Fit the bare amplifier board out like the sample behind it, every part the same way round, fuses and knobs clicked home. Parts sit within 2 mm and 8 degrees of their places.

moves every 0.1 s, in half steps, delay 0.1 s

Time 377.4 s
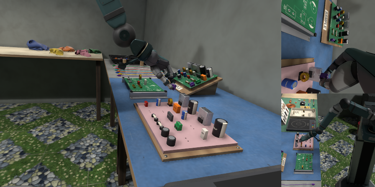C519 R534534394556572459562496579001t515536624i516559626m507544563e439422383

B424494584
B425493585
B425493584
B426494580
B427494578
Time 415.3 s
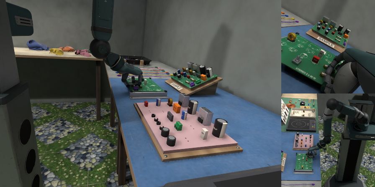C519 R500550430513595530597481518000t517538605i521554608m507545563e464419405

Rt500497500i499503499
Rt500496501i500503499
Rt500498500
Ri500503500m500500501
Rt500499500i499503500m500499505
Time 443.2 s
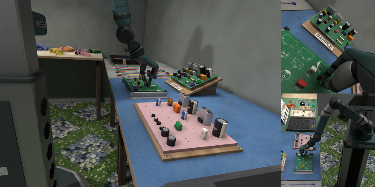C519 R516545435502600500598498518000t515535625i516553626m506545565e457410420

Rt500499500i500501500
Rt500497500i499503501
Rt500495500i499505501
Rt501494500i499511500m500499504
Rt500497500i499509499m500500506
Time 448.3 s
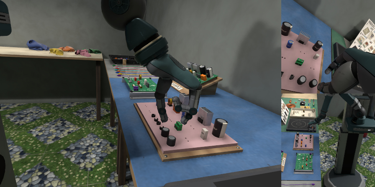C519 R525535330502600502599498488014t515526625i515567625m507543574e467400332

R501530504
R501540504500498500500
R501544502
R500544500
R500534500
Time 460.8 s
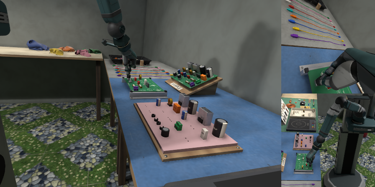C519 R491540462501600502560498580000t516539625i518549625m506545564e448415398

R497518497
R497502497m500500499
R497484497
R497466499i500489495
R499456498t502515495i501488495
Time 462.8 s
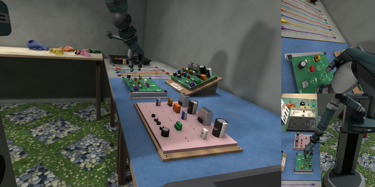C519 R503532445501600498568501573023t515521624i515573626m506544572e451406387

R565504409496516499500m500500501
R563504410496516499500t500501500i500499499m500500501
R563504410496516499500
R563504410497516499500i500499500m500499501
R565504409497516499500
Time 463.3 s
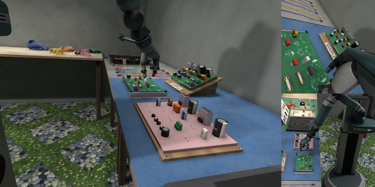C519 R518533424501600495578502563022t515521624i515572625m506544574e458405379

R565504409496516499500
R565502409496516499500
R563502410497516499500
R563504410497516499500
R563504410496516499500
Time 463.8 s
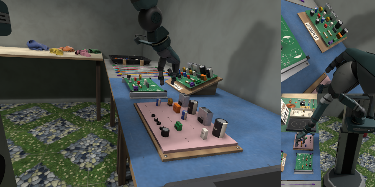C519 R534534401501600492586503551022t515521624i515573626m506543574e466407368

R560504413496514499500
R556502419496512499500
R547502430497510499500
R536502444497510499500
R525502460
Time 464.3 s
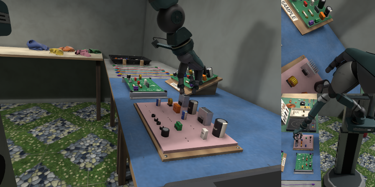C519 R548535381500599489591504540022t515521624i515573626m506543574e472410358

R517500475498504501500
R508500487
hold
hold
hold
R500508500
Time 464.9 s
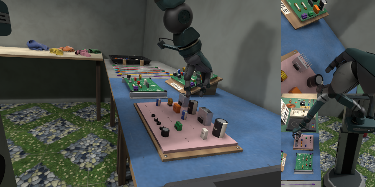C519 R551535376499599488592505538022t515521624i515573626m506543574e474412355

R500516500
R500526500
R500532500
R497530499
R497522499
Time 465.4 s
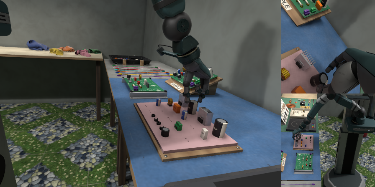C519 R551541376499599488592505538021t515521624i515573626m506543574e475415355

hold
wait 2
R500500500
Rt500504500i500495500
hold
Rt500504500i500494500
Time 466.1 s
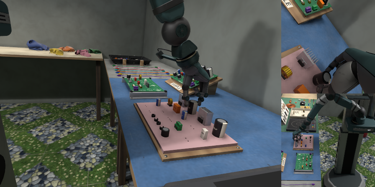C519 R551543376499599488592505538020t515522624i515572626m506543574e476417356

Rt500503500i500494500
Rt500503500i500499499
Rt500502500i500496499
Rt501507498i501491497m500500498
Rt501513497i502486496m500500497
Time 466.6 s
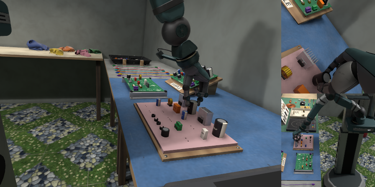C519 R551543376499599488592505538015t515525624i515567625m506543574e476417356

R500498500t501514496i502486496m500500497
R500490500m500500497
R500478500m500500497
R500462500t501513497m500500497
R498446501m500500497
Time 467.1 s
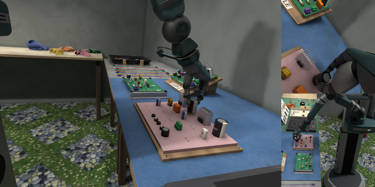C519 R551541376499599488592505538013t515526624i516566625m506543570e476416355

R498426501503504503500
R500418500506512506500m500500497
R499440496516532518500
R498470494524552528500m500500497
R498492494526562534500
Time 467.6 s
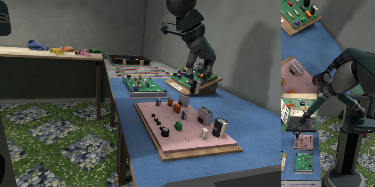C519 R550523376490599498597511523013t515526624i516566625m506543565e469405353

R498500494523564532500
R496502495521566531500m500501499
R494500494518568530500
R494502494514568531500
R494502494512568530500
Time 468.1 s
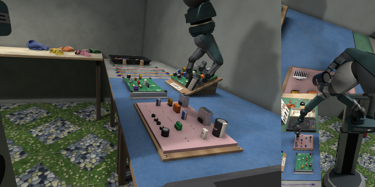C519 R548523376470590530587539470014t515526624i516566625m506544563e472408352

R492502494509570529500
R490500495505572530500
R491500497501570529500
R491500499499570528500
R489502499494570527500
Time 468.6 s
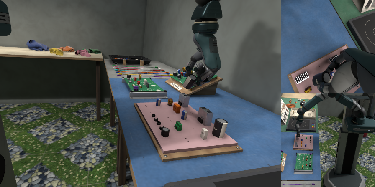C519 R546523376473581552546558433014t515526624i516566625m506544563e474411352

R487500500492572526500
R487500500487572525500
R488500502483570526500
R489498504479568526500
R489498504475568525500
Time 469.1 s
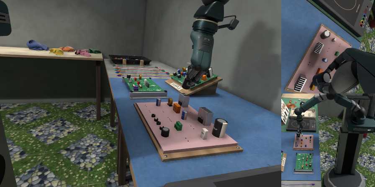C519 R544523376492583555475552418014t515526624i516566625m506544563e478419355

R489498504471566522500
R491498505467564521500
R491498505464560520500
R492500507464556518500
R493500504468546512500
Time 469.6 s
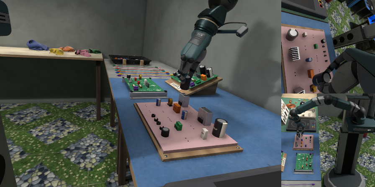C519 R542523377501594534428524435014t515526624i516566625m506544563e481429359

R495500504473536509500
R496498501479524507500
R498500501487516506500
hold
R500500500498502501500
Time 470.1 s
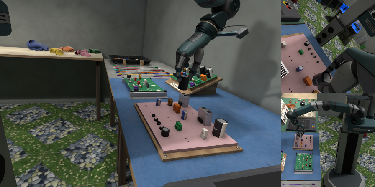C519 R541523377500599512410505457014t515526624i516566625m506544563e483442362

hold
hold
B501500500
B506500500
B517500498
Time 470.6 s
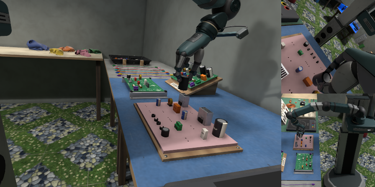C519 R541523377500599511410505458014t515526624i516566625m506544563e483443362

R499500503 B530500497
R497500505 B542500495
B551500494
B558499492
B563499492
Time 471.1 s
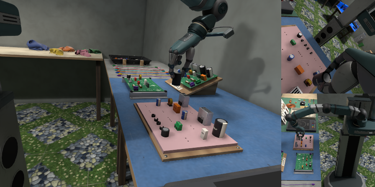C519 R537523391500599512409505459014t515526624i516566625m506544563e479443377

B566499493
B567500495
B564500494
B560500493
B552500493
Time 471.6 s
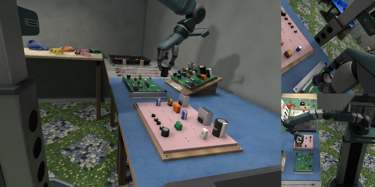C519 R530523424500599511408505461014t515526624i516566625m506544563e471443414

B543500495
Rt502514497i501487497m500501500 B532500496
B520500497
hold
hold
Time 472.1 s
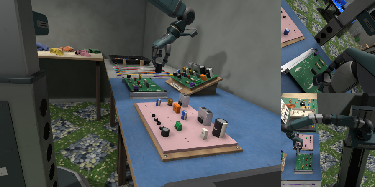C519 R527523440500599511407505463014t515527624i515566625m506545563e469443427

R499500498 B500500500
R492500502500498500500
R483504506502496499500
R482522502
R485542501503498501500
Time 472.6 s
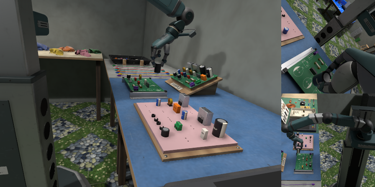C519 R525523440500599512408505462014t515527624i515567625m506545563e468440428

R492558502501498502500
R497558503
R497544499
R499528498
R500514500
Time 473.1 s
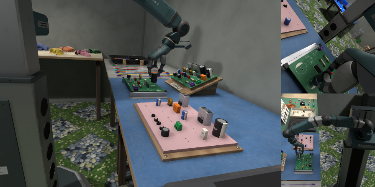C519 R523536440499599512408504460014t515527624i515567625m506545563e469446429

R500508500
hold
hold
hold
R503500501497502499500t501512496
R503500503497506497500
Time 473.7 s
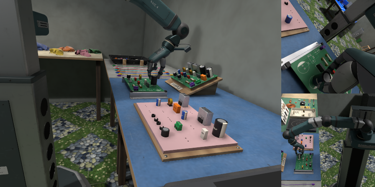C519 R523538440500599512408505460014t515527624i515567625m506545563e469448429

R503502503497504499500
hold
R500500500
hold
hold
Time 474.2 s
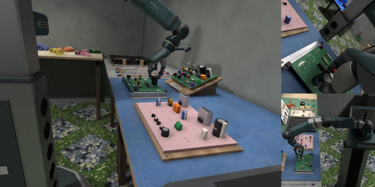C519 R524538441501599511408505462014t515527623i515566625m506545563e469449429

R500500500499500503500
hold
R500504500499500503500
hold
R500504500
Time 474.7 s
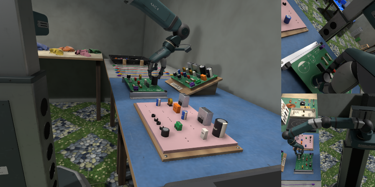C519 R524539441499599510407503462014t515527623i515566625m506545563e469452429

R500504500t500513497
hold
hold
hold
R500502500
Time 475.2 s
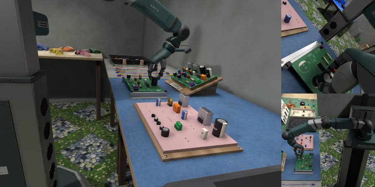C519 R524540441499599510407503462014t514527624i515566625m506545563e469453429

hold
R500504500
R500504500t501509498i502489497
Rt500503499i500496499
Rt500499500i500501500
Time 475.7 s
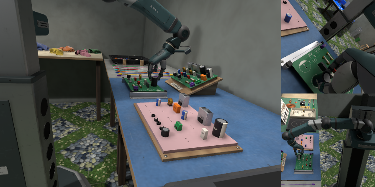C519 R524541441499599510407503462014t514527624i515566625m506545563e469454429

Rt500497500i500503500
Rt500497500i500504500
hold
Ri500503500m500499502
Rm500499505
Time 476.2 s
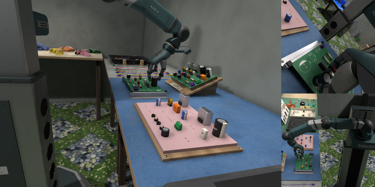C519 R524540441499599510407503462020t514523624i515571625m506545563e469454429

R500498500t501499501m500500506
R500490500m500500506
R499480498m500500506
R500468487500502500500m500499504
R503462472499506498500t500506500i500494500m500499504
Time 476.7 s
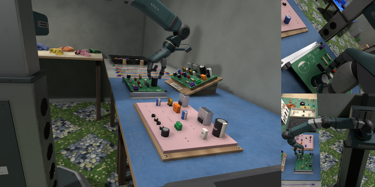C519 R524537440499599510407503463021t515522625i515572625m506544572e469450429

R510470442501512496500
R514484415502516493500i500494500
R516496402502518493500
R515498405502518493500t501507498i501493498m500500498
R511500418500516494500t500502499i500497499m500501500
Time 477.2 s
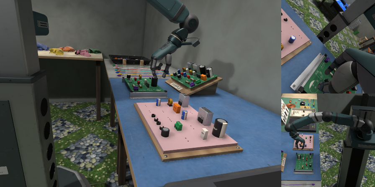C519 R528533419506599512403509476010t515529624i515565625m507543574e471441416

R511500436501514496500t501507498i501493498m500500498
R507500458499510496500t501509497i502490497m500500497
R505500475t501511497i502489497
R501500491499502498500t499494502i499506502m500500502
Rt499491503m500500502
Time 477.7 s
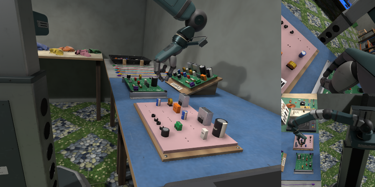C519 R530533408510599511402512484000t516539622i517555623m507543571e471441409

hold
Rm500500501
B499500500
B492500501
B478500504
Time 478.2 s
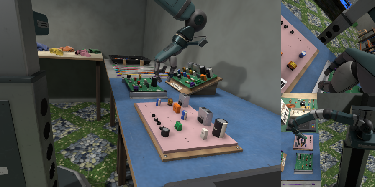C519 R530533408510599511402512484009t515530624i515564625m507543574e471440408

B462500507
B450500510
B444499511
B442499512
B446499510
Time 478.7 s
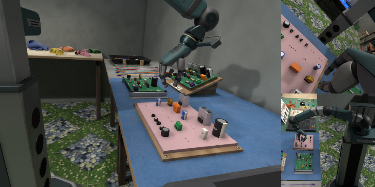C519 R535533387510599511403512480009t515529624i515564625m507543574e476440387

B456500507
B469500504
B485500502
hold
hold
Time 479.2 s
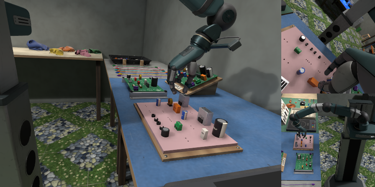C519 R538533375510599512403512479009t515529624i515564625m507543574e479440374

hold
hold
hold
hold
R501506502
